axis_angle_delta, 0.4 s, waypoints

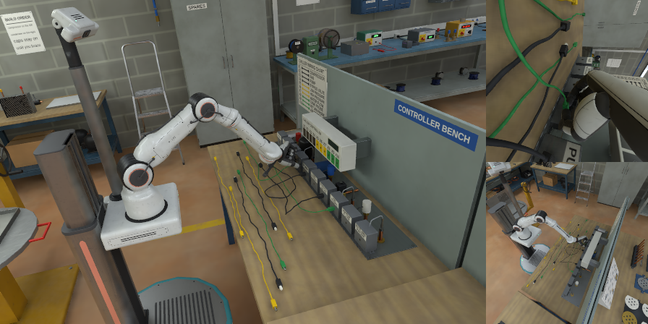R 823 302 33, 79 0 -61, 0 100 0, 0, tips 25 52 154, 27 81 156, 9 64 89, -15 61 79, -31 59 72. Base. Camera 278 -1170 912, 15 87 -47, 97 -22 -11

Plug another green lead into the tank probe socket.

position: 0.0 0.0 -0.1; rotation: -0.30 0.87 0.39 0.1; gripper: 0.5; thumb: 0.0 -0.4 0.0; index: -0.1 0.3 0.0; middle: 0.0 0.0 0.0; ring: 0.0 0.0 0.0; little: 0.1 -0.1 0.1
base: 0.0 0.0 0.0
